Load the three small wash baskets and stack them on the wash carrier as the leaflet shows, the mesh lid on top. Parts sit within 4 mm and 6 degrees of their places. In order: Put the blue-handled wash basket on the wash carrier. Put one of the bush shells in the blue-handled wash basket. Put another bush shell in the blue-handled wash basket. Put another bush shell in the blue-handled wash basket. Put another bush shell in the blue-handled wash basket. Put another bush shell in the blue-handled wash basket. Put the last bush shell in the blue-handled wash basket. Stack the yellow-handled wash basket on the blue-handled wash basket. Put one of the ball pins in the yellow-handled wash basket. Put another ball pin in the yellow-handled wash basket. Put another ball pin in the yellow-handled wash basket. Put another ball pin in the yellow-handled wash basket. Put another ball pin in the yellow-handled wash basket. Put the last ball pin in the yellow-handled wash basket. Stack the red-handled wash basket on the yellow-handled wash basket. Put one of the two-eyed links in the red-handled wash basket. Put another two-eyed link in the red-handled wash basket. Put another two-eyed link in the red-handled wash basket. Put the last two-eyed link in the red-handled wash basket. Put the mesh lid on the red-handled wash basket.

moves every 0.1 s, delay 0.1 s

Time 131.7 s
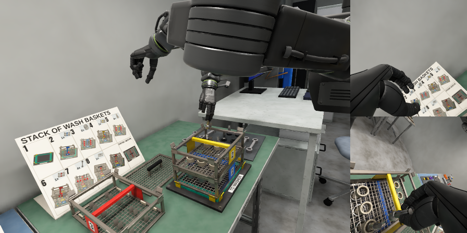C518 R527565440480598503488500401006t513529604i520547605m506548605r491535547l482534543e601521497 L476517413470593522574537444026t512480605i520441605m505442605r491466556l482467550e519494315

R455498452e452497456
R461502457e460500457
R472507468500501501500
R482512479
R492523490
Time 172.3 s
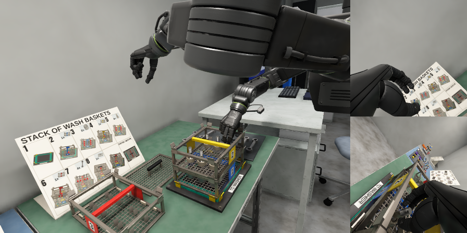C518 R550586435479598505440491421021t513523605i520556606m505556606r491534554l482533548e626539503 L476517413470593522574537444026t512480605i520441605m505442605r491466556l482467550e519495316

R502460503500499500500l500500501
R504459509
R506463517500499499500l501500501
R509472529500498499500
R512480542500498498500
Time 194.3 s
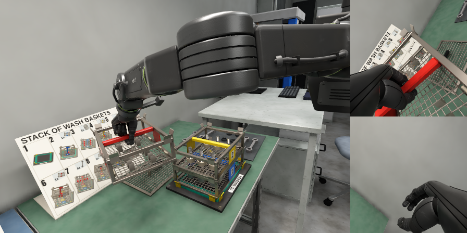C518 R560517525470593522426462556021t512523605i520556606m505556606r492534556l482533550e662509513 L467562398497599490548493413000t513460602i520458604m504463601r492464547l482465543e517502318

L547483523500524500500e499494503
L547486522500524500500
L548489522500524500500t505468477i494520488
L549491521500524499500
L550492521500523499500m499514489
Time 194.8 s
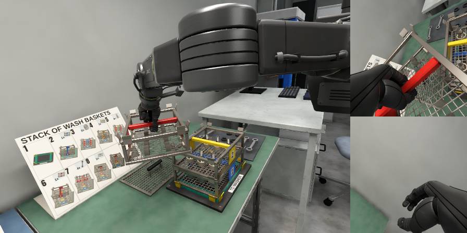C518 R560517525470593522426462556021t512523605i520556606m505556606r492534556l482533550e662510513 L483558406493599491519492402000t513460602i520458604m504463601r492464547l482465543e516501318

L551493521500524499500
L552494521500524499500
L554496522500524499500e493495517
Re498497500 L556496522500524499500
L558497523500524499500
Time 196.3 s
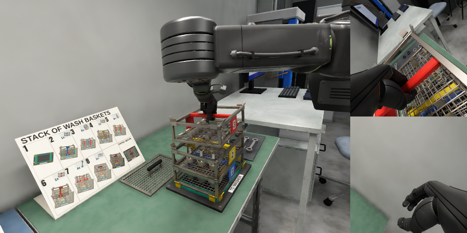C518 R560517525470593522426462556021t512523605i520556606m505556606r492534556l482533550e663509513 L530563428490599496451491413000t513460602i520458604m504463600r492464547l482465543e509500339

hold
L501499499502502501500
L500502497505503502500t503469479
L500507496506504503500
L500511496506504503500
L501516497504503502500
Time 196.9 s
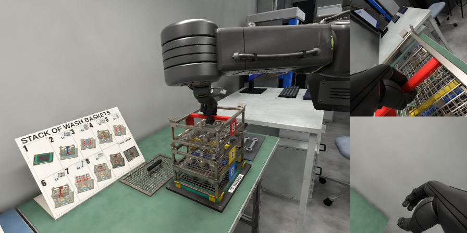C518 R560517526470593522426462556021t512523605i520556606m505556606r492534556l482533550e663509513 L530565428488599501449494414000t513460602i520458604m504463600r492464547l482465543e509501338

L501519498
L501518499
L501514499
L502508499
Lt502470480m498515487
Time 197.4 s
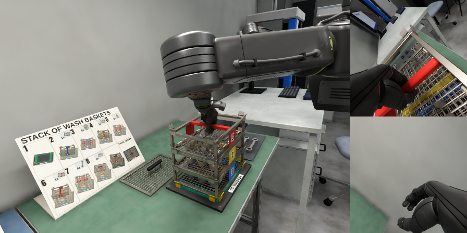C518 R560517526470593522426462556021t512523605i520556606m505556606r492534556l482533550e663509513 L530573428486599503447496415000t513460602i520458604m504464600r492464547l482465543e509506337

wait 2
Rt500499500i500501500 L502504498t501476486i496515492m499512491
Lt500491496i499505498m500504497
Lt500501500i500499500m500499500
Lt500501500i500499500
Lt500502500i500498500m500498500
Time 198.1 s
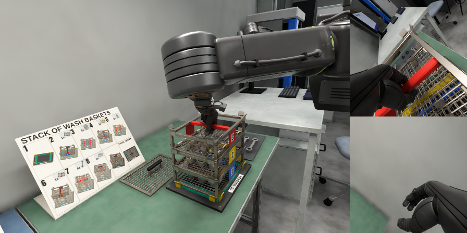C518 R560517525470593522426462556022t512522605i520557606m505556606r492534556l482533550e663509513 L530573428486599504447496415000t513462602i520456605m504463600r492463547l482465543e510506337

Lt500502500i500498500m500497500
Lt499507501i500495500m500491502r500500502l500500501
Lt499517502i501489500m501483504r500501502l500501503
Lt499518502i500489500m501483504r500502506
Lt500512502i500491501m501488503r500504507l501501505
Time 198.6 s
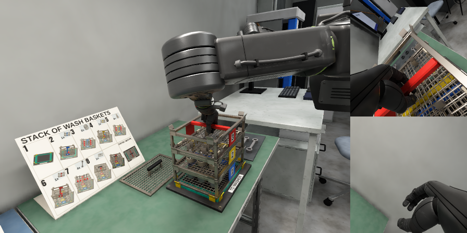C518 R560517525470593522426462556022t512522605i520557606m505556606r492534556l482533550e663509513 L530573428486599504447496415003t513468603i520451605m504455602r492464548l482466544e510506337

Lt500504501r500502509
L500503498t500501500m500497501r499500508l501501503
R501501499 L500502498r499499507
R507509497501500502500 L500492499r499498506l500500501
R515519494503500504500 L501480499
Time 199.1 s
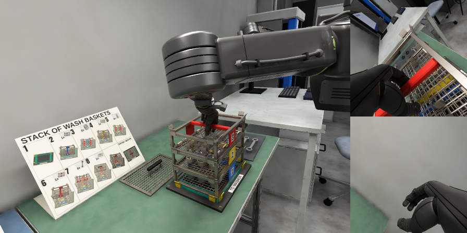C518 R560517525470593522426462556022t512522605i520557606m505556606r492534556l482533550e662509513 L530573427486599505447496415025t513480604i520442606m505442605r491467556l482467549e510506337

R525531489506500507500 L501462499r500499503e501481496
R533540483508500509500 L502447499500499500500r500500499e502476493
R537546477509500511500 L500442497502493499500r501500498e504475488
R538550474509499511500 L498442497503487498500
R537552472508498511500 L493449496505481497500r500500498
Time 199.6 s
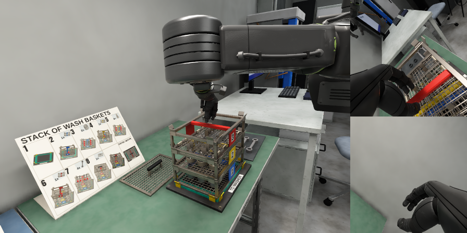C518 R570530522461587530431451552022t512522605i520557606m505556606r492534556l482533550e678510508 L530558428486599504449497414026t513480604i520442606m505442605r491466559l482467550e510499335

R537553473508498510500 L488455495506479496500r500500498
R537553474506498508500 L484462494507478496500
R538552476505499505500 L481466493507478497500r500500498
R539551479502499502500 L479470492507478497500
R540551483499499498500 L478473492507478498500
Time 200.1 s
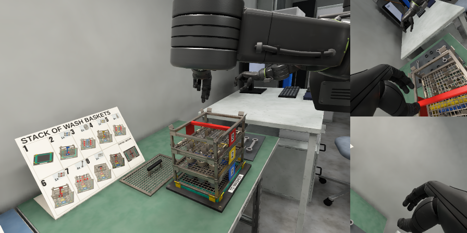C518 R585552512449577538438436545022t512522605i520557606m505556606r492534556l482533550e691506501 L525539426489599509476506403026t513480604i520442606m505442605r492466557l482467550e514494326

R541551488496499494500 L476477492507478498500
R541551493493499490500 L475479492507478498500
R542550496490499487500 L473482492508478498500
R542550498488499484500 L472484492508478499500
R543550498487499483500e507495494 L472486491508478499500
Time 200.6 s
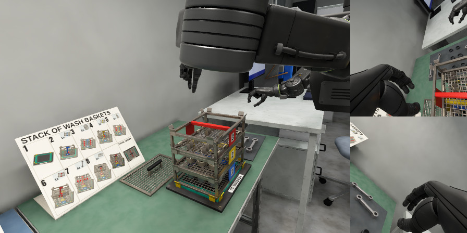C518 R602573507455583532432444548022t512522605i520557606m505556606r492534556l482533550e694503499 L515529423489598516508517402026t513480604i520442606m505442605r492466556l482467550e517494318

R542550498487499482500 L471487491507478499500e506498489
R540547497487499483500 L471488491507478500500
R537544496488499484500 L469488492507478500500
R530537496491500487500 L469489492507478500500
R523528495494500491500 L467489492506477500500
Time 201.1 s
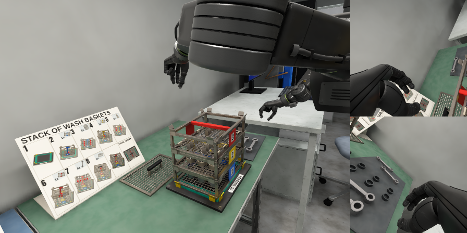C518 R621596506478597514420474554022t512522605i520557606m505556606r492534556l482533550e696503498 L501523419483596522541527413026t513480604i520442606m505442605r492466556l482467550e520494314

R514516496496500495500 L466489491506477501500
R507507497498500497500 L464489491506477501500
L464488490505479502500
L464488491505480502500
L468489492503483502500
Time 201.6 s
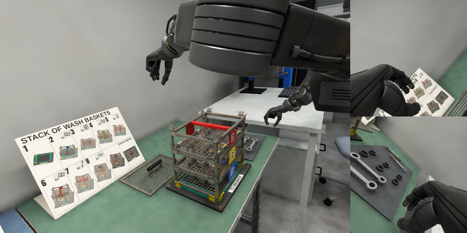C518 R626602505485598510419482555022t512522605i520557606m505556606r492534556l482533550e695503498 L486518416475594524566534433026t513480604i520442606m505442605r492466556l482467550e519494315

L473491493503487502500
L483494495
L492497497501496501500
hold
hold
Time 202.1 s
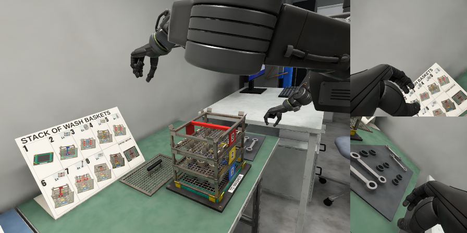C518 R626602505485598510419482555022t512522605i520557606m505556606r492534556l482533550e695503498 L476516414470593523574537445026t513480604i520442606m505442605r492466556l482467550e519494316

hold
B500501500
B503508500
B507521500
B512536499
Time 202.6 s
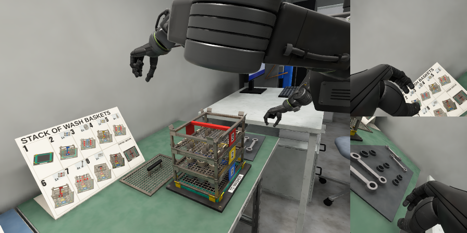C518 R624602504484598510419482556022t512522605i520557606m505556606r492534556l482533550e692503496 L475515413469593522574538445026t513480604i520442606m505442605r492466556l482467550e515494314

B516548499
B519555499
B519557499
B518552499
B515543500
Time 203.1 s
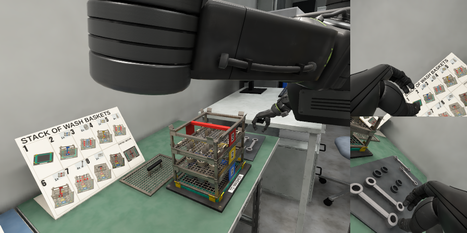C518 R599602486485598510419482556022t512522605i520557606m505556606r492534556l482533550e670503480 L449516395471593523574537445026t513480604i520442606m505442605r492466556l482467550e492494298

B510529500
B504514500
hold
L506497502
hold
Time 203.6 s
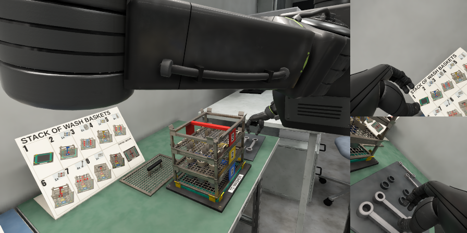C518 R594602482485598510419482556022t512522605i520557606m505556606r492534556l482533550e663503475 L445515392470593523574538444026t513480604i520442606m505442605r492466556l482467550e485494294

hold
hold
hold
hold
hold
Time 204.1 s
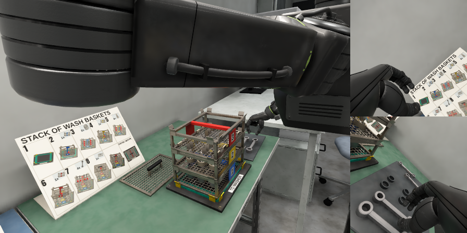C518 R593602482485598510419482556022t512522605i520557606m505556606r492534556l482533550e663503476 L444516391470593523574537445026t513480604i520442606m505442605r492466556l482467550e486494294

hold
hold
hold
hold
R499508497
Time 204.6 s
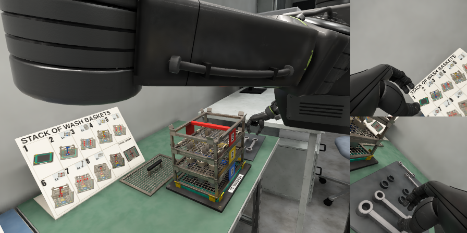C518 R593602482485598510419482556022t512522605i520557606m505556606r492534556l482533550e663503476 L444516392470593523574538445026t513480604i520442606m505442605r492466556l482467550e486494294

R498516495
R498524495
R499526497
R500527498
R501526499
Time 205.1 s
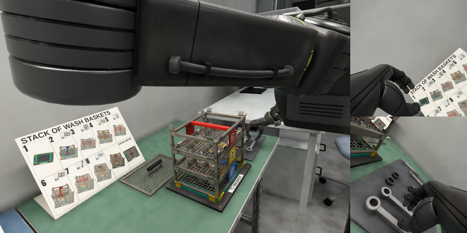C518 R593611481485598510419482556022t512522605i520557606m505556606r492534556l482533550e660511478 L444516392470593523574538444026t513480604i520442606m505442605r492466556l482467550e486494294

R501525499
R501522499
R501515499
hold
hold
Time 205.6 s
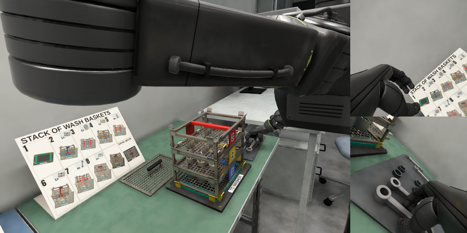C518 R593619481485598510419482556021t512523604i520557606m505556606r492534556l482533550e657517479 L444516391470593523574538445026t513480604i520442606m505442605r492466556l482467550e486494294

hold
hold
Rt500502500i500496499m500496499
Rt500504500i500493499m500494499
Ri500494500m500495500
Rt500504500i500496500m500496500
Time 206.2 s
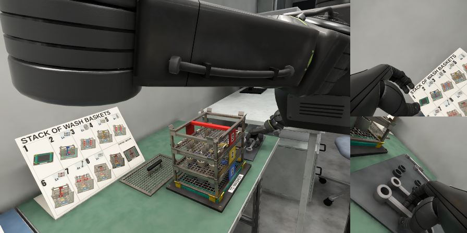C518 R593619481485598510419482556014t512525604i520552605m505552605r492534556l482533550e657518479 L444516391470593523574538445026t513480604i520442606m505442605r492466556l482467550e485494294

Rt500504500i500495500m500496500
Ri500494500m500495500
Rt501500500i500499500m500499500
Rt501505498i499498498m500498498r500500499
Rt501510497i499496498m499497498r500500497l500500498
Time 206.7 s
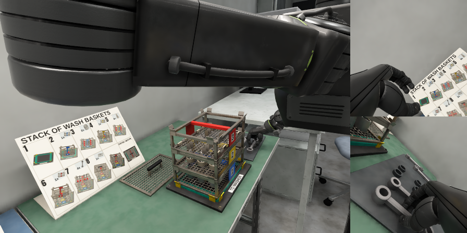C518 R593619481485598510419482556010t512527604i520549606m506549605r492534555l482533550e657518479 L444516391470593523574538445026t513480604i520442606m505442605r492466556l482467550e486494294

Rt501512496m499495497l501500498
R500498500i499495498
R500488500i499494498r500500498l501500498
R499476501500499500500r500500498
R494464503500496500500m500495498r500500498l500500498
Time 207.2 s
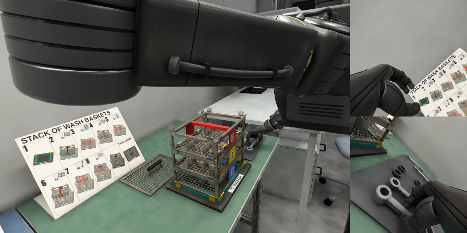C518 R593616481485598510419482556008t512529604i520549605m505549605r492534552l483533547e658515479 L444516392470593523574537444026t513480604i520442606m505442605r492466556l482467550e486494294

R487458506500493499500
R475453511500490497500r500500498l500500498
R465450514499487496500
R458447512498484496500
R455445509497482498500r499501498l500501498
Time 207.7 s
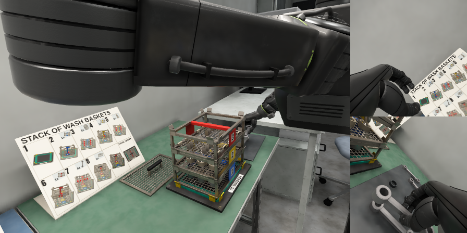C518 R582597486489599507411487544008t512529604i520549605m505549605r492534549l482533545e661505477 L444516392470593523574538445026t513480604i520442606m505442605r492466556l482467550e486494294

R454444503497481499500
R455444498497480500500
R456444491496479501500
R457444486495478501500
R458445479494477502500i499494498r500501499l500501500
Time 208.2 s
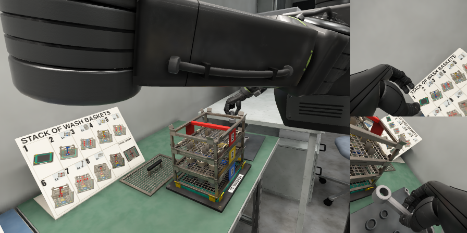C518 R563575485489599500402489518008t512529604i520549605m505549605r491535548l482534543e659502479 L444516392470593523574538445026t513480604i520442606m505442605r492466556l482467550e486494294

R459447474494476502500
R461450468494475503500
R462453463494476504500
R464457457493476504500e463538515
R465461453494477505500e455535515
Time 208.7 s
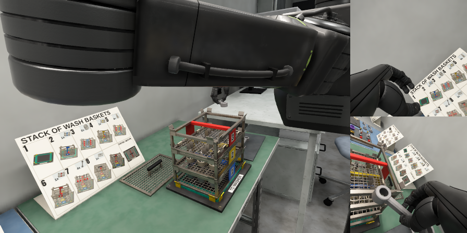C518 R547554471488598487402486485008t512528604i520549605m505549605r491535547l482535543e649516484 L444516392470593523574538445026t513480604i520442606m505442605r492466556l482467550e486494294

R466467448494477505500
R466474445495477506500
R467482441495477506500
R469488439496478507500
R471497437497479507500
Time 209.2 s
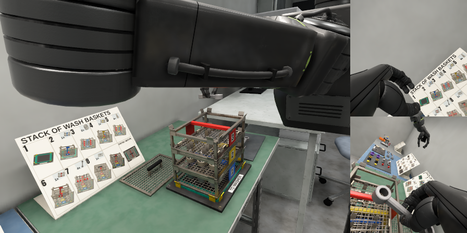C518 R533544448487596476414477455008t512528604i520549605m505549605r491535547l482535543e626529487 L444516392470593523574538445026t513480604i520442606m505442605r492466556l482467550e486494294

R473506436498480508500
R474516437499481509500
R476524440500482510500
R479533444502483511500
R482539450504485510500
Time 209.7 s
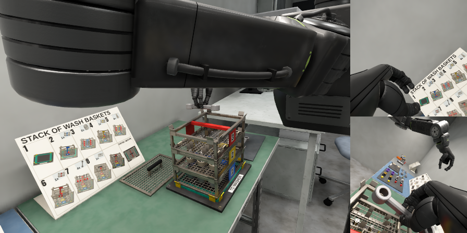C518 R522550422483594471433467433008t512528604i520549605m505549605r491535547l482535543e606542482 L444516391470593523574537445026t513480604i520442606m505442605r492466556l482467550e486494294

R487543462503488508500
R492542474502492505500
R496539486501495503500
R499533493
R500522498
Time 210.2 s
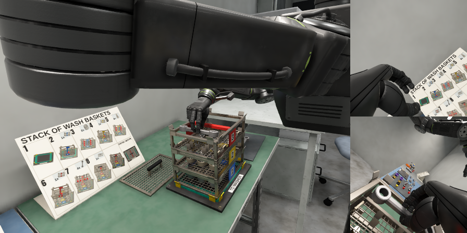C518 R518567411480594471445465425008t512528604i520548605m505549605r491535547l482535543e602551475 L444516391470593523574538445026t513480604i520442606m505442605r492466556l482467550e486494294

hold
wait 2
R502499500
hold
R502502500500501500500
R502508500499501499500
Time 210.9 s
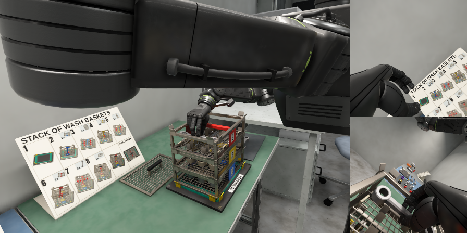C518 R517570410479594471445465425008t512528604i520548605m505549605r491535547l482535543e602552474 L444516391470593523574538445026t513480604i520442606m505442605r492466556l482467550e486494294

R502514500
R501517500
R501517499
R501515499
R501511499
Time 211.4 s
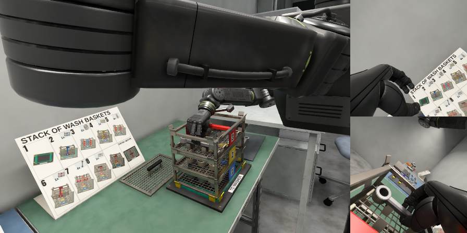C518 R517576410480593471444464425008t512528604i520549605m505549605r491535547l482535543e604555473 L444516391470593523574538445026t513480604i520442606m505442605r492466556l482467550e486494294

hold
hold
Rt501510497i499493497r500501500
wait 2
Rt500505499i499496499m500498499
Rt499500500i500500501m500499500r500499500
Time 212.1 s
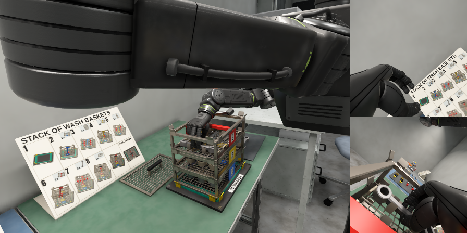C518 R517578410480593471444464425008t512529604i520549605m505549605r492536547l482535543e604555472 L444516391470593523574538445026t513480604i520442606m505442605r492466556l482467550e486494294

Rt500499500i500501500m500501500
Rt500498500i500501500m500501500
Ri500501499m500501499
hold
R502493500t500501500
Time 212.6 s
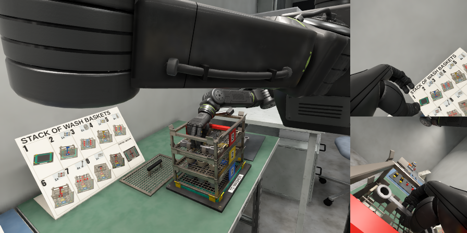C518 R517578410480594471444465425012t512527604i520552606m505551605r492535547l482535543e604555472 L444516391470593523574538445026t513480604i520442606m505442605r492466556l482467550e486494294

R503481501t500501500i499500500
R503464502
R504450504i500501500m500501500r500500501l500500501e491479514
R505440505500501500500t500499500i500501500l500498502e489474516
R505434506501502501500r500499505l500499502
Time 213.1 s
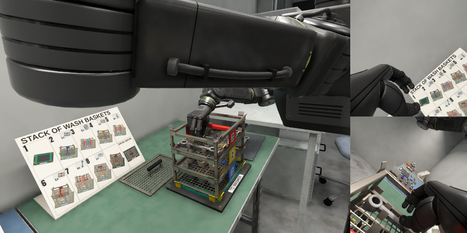C518 R518569411480594471444465425012t512528604i520552605m505552605r492535547l482535543e603552475 L444516391470593523574538445026t513480604i520442606m505442605r492466556l482467550e486494294

R506434509503505504500t500498500r500499504l501499504
R507437514506508507500l500500503
R508444524508512510500r500500502
R510452535509514512500m500501500r500500502l500500501
R511461545509516513500l500500501
